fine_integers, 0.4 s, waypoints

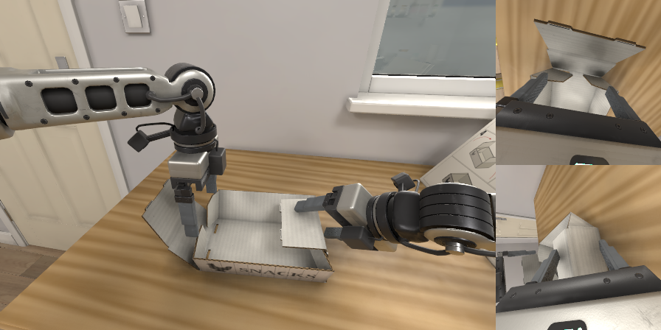R 471 -114 839, 60 53 -60, -5 -72 -69, 75. L 465 98 871, 0 0 -100, 100 -9 0, 110. Base. Camera 130 4 1143, 88 3 -48, 4 -100 0
47115,-11411,83859,-22911,3694,-7441,7532,46533,9796,87087,23180,21174,12,11000,0,0,0

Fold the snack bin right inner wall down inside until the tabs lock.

47073,-11718,84352,-21969,3916,-6978,7817,46459,9638,85912,23127,21245,13,11000,-11,4,1
